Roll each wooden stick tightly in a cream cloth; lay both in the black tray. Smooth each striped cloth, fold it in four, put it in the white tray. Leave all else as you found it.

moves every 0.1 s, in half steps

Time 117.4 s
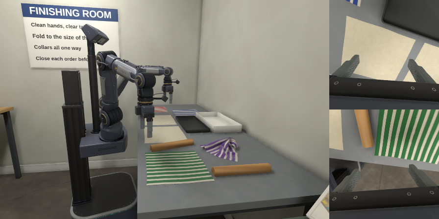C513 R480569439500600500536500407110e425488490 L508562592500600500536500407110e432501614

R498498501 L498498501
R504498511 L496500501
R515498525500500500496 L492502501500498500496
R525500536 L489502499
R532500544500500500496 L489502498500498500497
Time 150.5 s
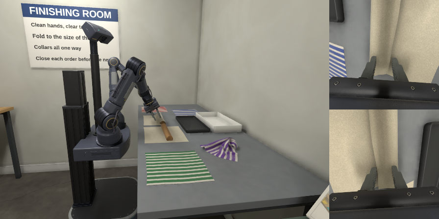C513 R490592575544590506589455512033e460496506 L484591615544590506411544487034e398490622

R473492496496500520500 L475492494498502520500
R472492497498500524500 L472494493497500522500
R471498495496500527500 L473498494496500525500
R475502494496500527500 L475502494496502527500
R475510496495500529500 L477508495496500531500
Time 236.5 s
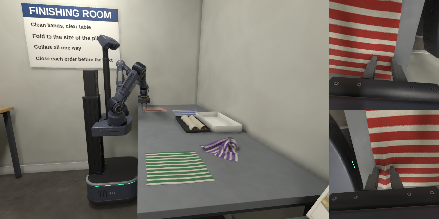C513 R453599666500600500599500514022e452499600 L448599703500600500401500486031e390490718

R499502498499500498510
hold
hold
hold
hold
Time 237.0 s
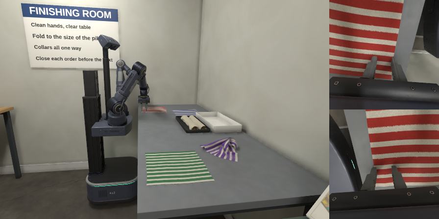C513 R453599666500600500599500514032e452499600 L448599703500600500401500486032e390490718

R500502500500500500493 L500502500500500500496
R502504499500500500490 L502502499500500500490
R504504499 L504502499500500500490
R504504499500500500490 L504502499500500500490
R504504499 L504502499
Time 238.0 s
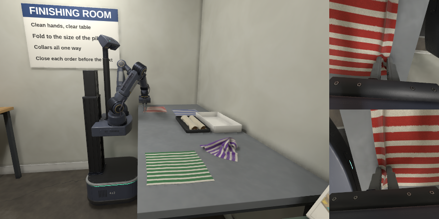C513 R455599667500600500599500514011e452499600 L450599704500600500401499485011e392490718

R506504498 L504502501
R506504498 L504502501
hold
hold
R501504497499500498495 L499502498502502499495
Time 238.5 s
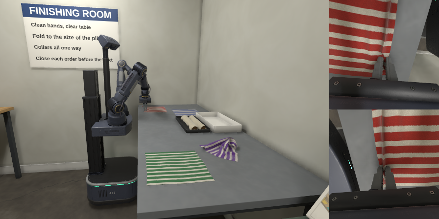C513 R456599667500600500599500514002e453500600 L451599704500600500401500485002e393490718

hold
hold
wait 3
R501492497500498500507 L502492499499500498507
R505482496 L504480501
R509472497 L506472500500498500500
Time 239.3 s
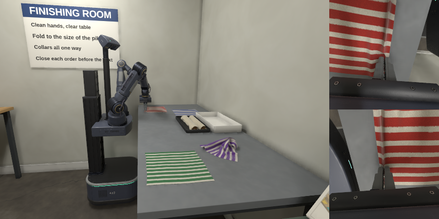C513 R456598667500600500599500515002e452499599 L451598704500600500401500486002e391490718

R513468500 L511468501
R519466500499500504500 L520464502499500504500
R528464501499500509500 L527464504499500509500
R535468503498500511500 L533470504499500511500
R537474502496500512500 L535474505498500513500
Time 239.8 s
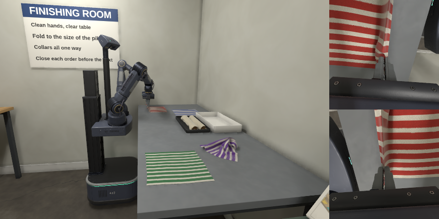C513 R463588668494600500599506515002e454500596 L458588704495600499401495485002e394490718

R537480502498500511500 L538478506498500513500
R539484504498500513500 L540482505498500513500
R541486503498500513500 L540486505500500513500
R541490503498500511500 L540490505500500513500
R541494503498500511500 L542494505498502513500
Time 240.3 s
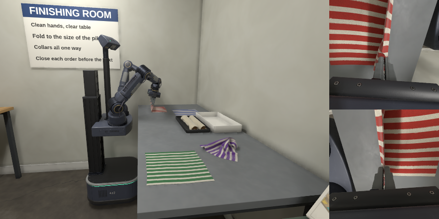C513 R474584669482598498597518515002e461505599 L469584706482598497403482485002e410492719

R543500502498500513500 L542500505498500513500
R546504503496500514500 L544504504498500513500
R544508504496500514500 L544508506498500513500
R539512504498500513500 L541512507498500513500
R537514502498500511500 L535514505499500511500
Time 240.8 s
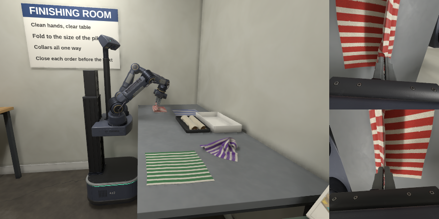C513 R487585670469595496594531514002e469515604 L481585708469595494406469486002e427499719

R530512500497500510500 L530512502501500508500
R526514502499500509500 L526512502501500508500
R523516500500500506500 L522514501499500509500
R522516501500500506500 L520516502498500507500
R517514501498500505500 L518516502499500504500
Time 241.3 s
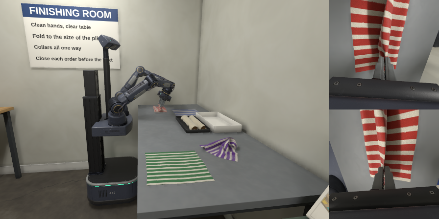C513 R494589671461592495591539514002e474523609 L489589708462592493409461486002e439505718

R515516499498500505500 L517516501499500504500
R513512500499500504500 L513512500499502504500
R508508499 L508508499
R504504499 L504504499501500502500
R499502498500500500500
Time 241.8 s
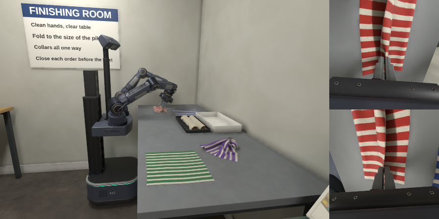C513 R498593672458591494590542513002e476528612 L492593709458591493410458487002e444509718

hold
R497498499
hold
L498498501
hold
hold
hold
R499498496
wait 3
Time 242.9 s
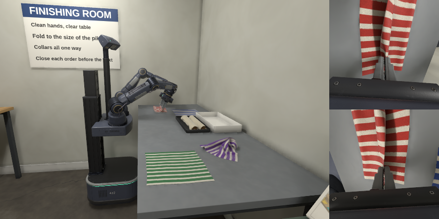C513 R498593672458591494590542513002e476528612 L492593709458591493410458487002e444509718

R499502498499500498500 L499500498501500497500
R499504498 L499504498502500495500
R499506498501500496500 L502506499502502495500
R501508497502500493500 L502506499502502495500
R501506497 L501506497
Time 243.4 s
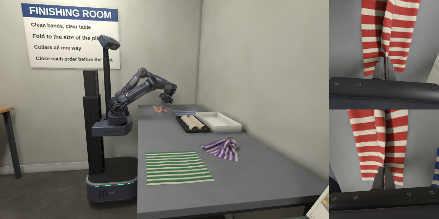C513 R498594672461592494591539513002e476527611 L493594709461592494409461487002e443509718

R499504498501500496500 L501504497501500496500
L500502500501500497500
hold
hold
R502500499499500496510 L501500497501500496510
R506500498500500494518 L506502498501500491518
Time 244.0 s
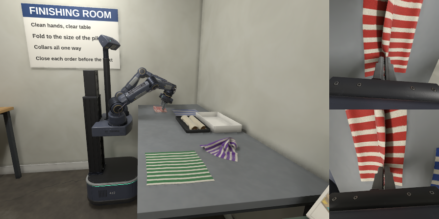C513 R498595672463593495592537513002e476526611 L493595709463593495408463487002e443508718

R506500500502500489500 L508502499502500489500
R508500499504500486532 L508500499502500487532
R509500501502500482500 L511500501502500482500
R511500502503500478530 L513500502503500478520
R511500501503500478500 L511500501503500478500
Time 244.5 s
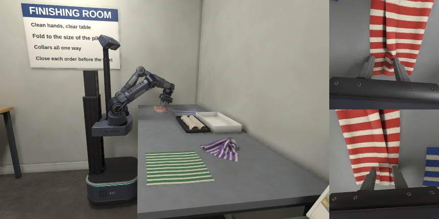C513 R501596672475597496596525514035e473522609 L496596709476597497404476486041e439505718

R510498499502500482500 L508498499502500482500
L504498499503500490500
R502500499501500496500
hold
R497498499
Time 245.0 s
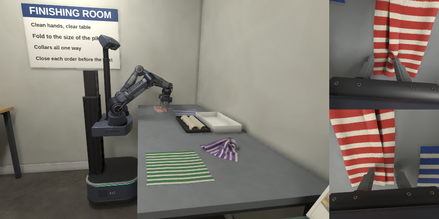C513 R503596672486599497598514514043e472519608 L498596709486599499402486486044e436503718

hold
hold
L499498498
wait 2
R495490498501500497492 L493490498499500496492
R490482497502500493481 L487482498499500492481
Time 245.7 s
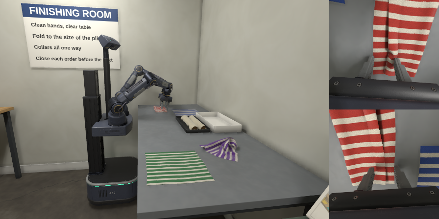C513 R503595672487599498598513514043e471518608 L498595709487599498402487486044e435503718

R485482499503498490500e490482484 L482480498501500489500
R480486498502500489472 L479484494502500489472
R473494494503500484500 L472494493501500485500
R464500493502500482494 L464502493502500482488
R464506493503500484500 L465506495503500484500
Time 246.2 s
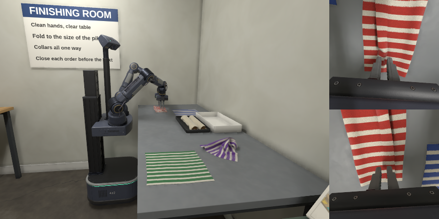C513 R495593671501600500599499515012e466511603 L490593708502600500401501486012e423496719

R473510494501500491500 L473510494501500491500
R484518495501500496500 L482518496501500496500
R489522498 L489522499
R493518498 L494518500
R497510499 L497510499
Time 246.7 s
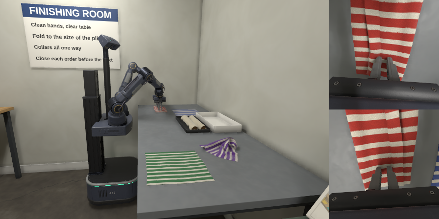C513 R492598671504600501599496515012e464509603 L487598708505600500401505486012e420495719

R497506499 L497504499
R497504499 L499502498
hold
L499500498
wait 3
R501500497500500500505 L499500498500500500505
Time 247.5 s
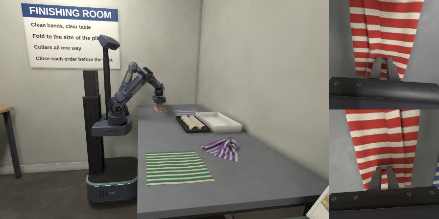C513 R492598671504600501599496515012e464509603 L487598708505600500401505486012e420495719

R504500499500500500511 L502500499500500500511
R506500498 L504500501
R504500499500500500509 L504500501500500500516
R504500499 L504500501
R506500500500500500506 L504500499501500502507
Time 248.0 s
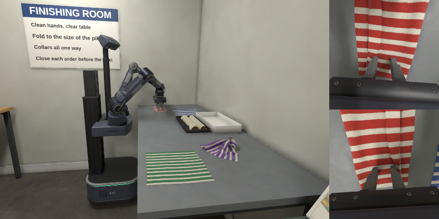C513 R493598671504600501599496515033e465510603 L488598708504600500401504486033e421496719

R506500500 L504500499
R506500498500500500505 L504500501500500500505
R506500498 L506500500500500500500
R506500500500500500505 L506500500500500500506
R506500500 L504500499500500500500
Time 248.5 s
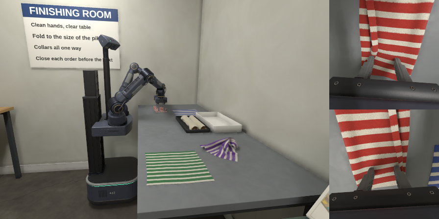C513 R495598671503600501599497515044e466511603 L490598708503600500401503486045e423497719

R504500501500500500506 L504500501500500500505
R504500499 L506500500500500500500
R506500498500500500506 L504500501501500502506
R506500500 L504500501
R504500501500500500505 L504500501500500500505
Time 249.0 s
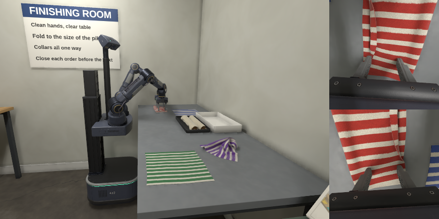C513 R497598672502600500599498515060e466512604 L492598708502600500401502486061e425497719

R504500501 L504500501
R506500500500502500506 L504500499500500500506
R506500500 L506500498
R504500499500500500505 L506500500500500500506
R506500498 L504500501
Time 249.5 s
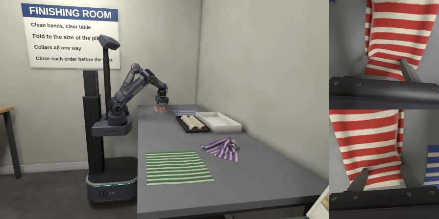C513 R498598672502600500599498514072e467512604 L493598709502600500401502485072e426498719

R504500501500500500500 L504500499
R502500499
hold
R499500498
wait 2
R499500496 L498500501
R500500494 L499500503
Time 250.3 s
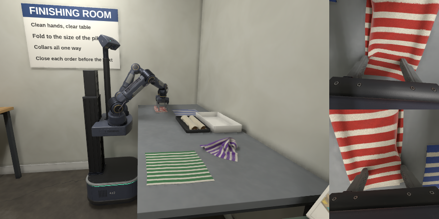C513 R499598671501600500599499514072e467513605 L494598709502600500401502485072e427498719

R500500494 L498500505
R499500492 L498500507501500502500
R499500492 L498498507
R501498491500500500504 L498496507500500500504
R502488493 L498488507
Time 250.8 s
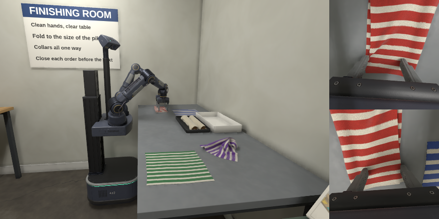C513 R500598670501600500599499514074e467512603 L494598711501600500401501485072e427498720

R501478496 L498480505
R499470496 L499472503
R499466496 L498468501
R499462496 L497462499
R497460497 L497458499
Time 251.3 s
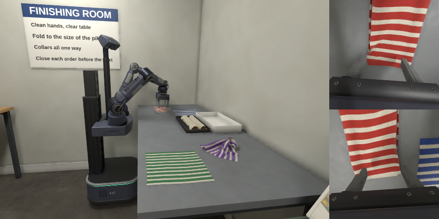C513 R500590669501600500599499514076e465510602 L494590712501600500401501485076e423497720

R497464499 L498462501
R499472498 L498472501
R499484496 L497484499
hold
hold
hold
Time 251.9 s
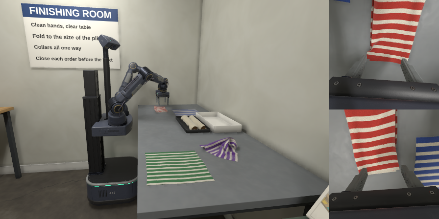C513 R500585669501600500599499514076e464508601 L493585712501600500401501485076e420496719

R497498492 L497500499500494500497
R497496484500500500497 L497500499500486500495
R497494478 L497500499500480500500
R496494476 L496500499500478500500
R495492474 L496500501500474500497
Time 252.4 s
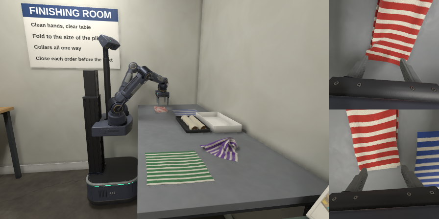C513 R499584665501600500599499514076e463507597 L493585712501600500404501472071e420495719

R494492470 L496500501500472500493
R495490468501500502496 L496500499501470502500
R495490466501498502494 L496500499501468502496
R494492464 L496500499500466500500
R492492465500500500497 L494502502500464500496
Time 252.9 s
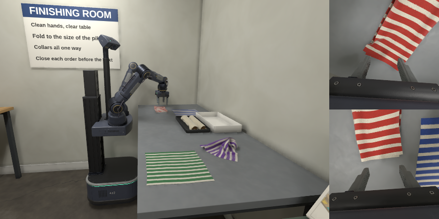C513 R498582656501600501599499515067e460504590 L492586712500600500416500445060e420495718

R493492462 L494502502500466500500
R495494460 L496502499500466500496
R495494460 L496500499500464500500
R493494462498500501495 L496500499500466500497
R493496462 L496502501500468500500
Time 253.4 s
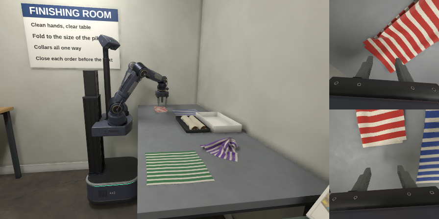C513 R497580646501600500599499514059e455501583 L491586713500600500439500421049e420494717

R493498460500500500496 L496502501500468500496
R492498458 L496504499500468500500
R491498455500500500496e485496467 L494504500500466500496
R491498450 L494506500500464500500
R493500448500500500497 L496506499500466500497
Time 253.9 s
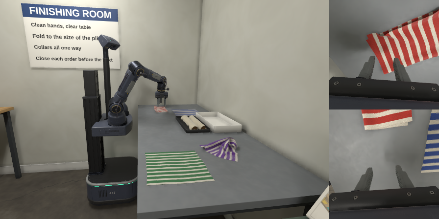C513 R495580634500600500599499514051e450498574 L491588713500600500467500405041e420494716

R491500448 L494508500500466500500
R491498448498500501497 L494510500500466500497
R491498450 L494510502500468500500
R493500454500500500500 L496510501500472500500
R493500460 L496512499500476500500
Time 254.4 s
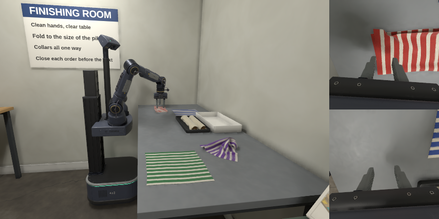C513 R493580622500600500599500515045e442496567 L490590713500600500495500400035e421494715

R492498465 L496512499500480500500
R493498468 L497516499500484500500
R495498472 L497520499500486500497
R497498478 L497520499500490500500
R499500484 L498518501501492497500
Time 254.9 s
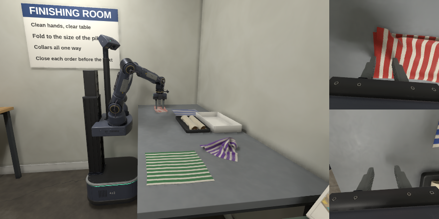C513 R492580613500600500599500515045e436495564 L489596713499600500512500401035e423495714

R499500490
L498502501500498500500
hold
hold
L497498499
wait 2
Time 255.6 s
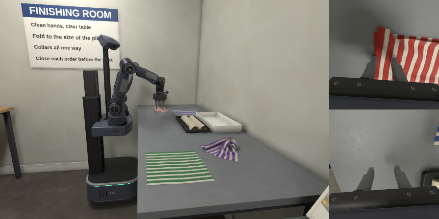C513 R492580611500600500599500515045e436494563 L489597713500600500515500401032e424495714

L498506501
L498514501
L498512501
L497508499500500500495
L499508498
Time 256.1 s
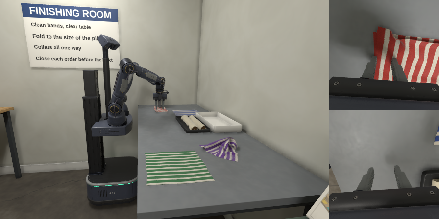C513 R492580611500600500599500515045e436494563 L489599713500600501515501401032e425495714

L499506496500500500490
L498504494
L497504492498502501497
L497504492
L498504494498500501496
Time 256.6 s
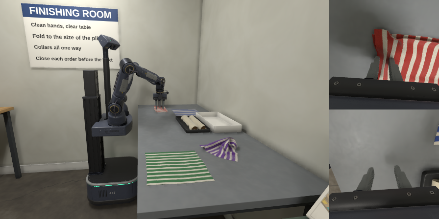C513 R492580611500600500599500515045e436495563 L489598712500600501514501401020e425495713

L498504494
L499504492500500500495
L499504492
L497504492500500500496
L497504492
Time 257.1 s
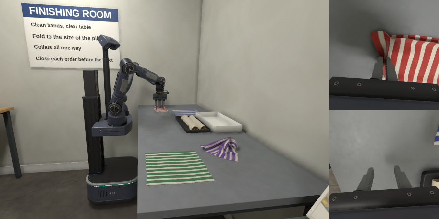C513 R492580611500600500599500515045e436495563 L489598711500600501514501401006e425495713

L497504492498500501495
L498504494
hold
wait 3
L499492496500500500508
L497484492
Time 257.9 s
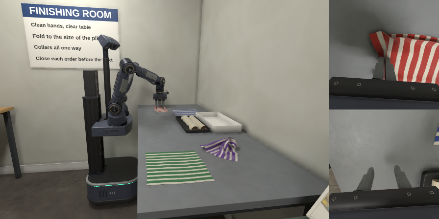C513 R492580611500600500599500515045e436495563 L490598710500600500514500401002e425495713

L499476490
L499470490
L499470485502500499500
L502472480504500501500
L502474476507500502500
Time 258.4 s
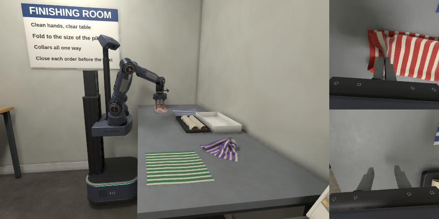C513 R492580611500600500599500515045e436494563 L490591706500600502514502401003e422493711

L502476474509500501500
L500478477509500501500
L501482483506500500500
L499492492
L499498496
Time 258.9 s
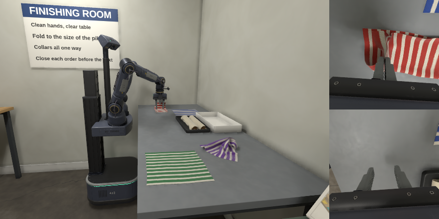C513 R492580611500600500599500515045e436494563 L490586701499600508514508401003e422492708

hold
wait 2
L498498501
L499500503
L496504508498500501500
L496508514496500499500
